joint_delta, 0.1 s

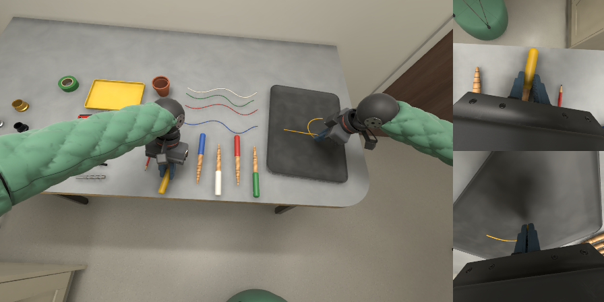R joints 88 43 -88 102 87 -74 3, 821 -127 48, 15 23 -96, -83 56 0, 1. L joints -55 140 31 99 125 -82 18, 708 380 20, -46 12 -88, 27 96 0, 19. Torso joints 515. Camera 490 250 672, 41 -8 -91, -4 -100 7

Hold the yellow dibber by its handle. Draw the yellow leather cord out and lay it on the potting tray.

R484501492496484516496499 L495501499500498504501481 T506
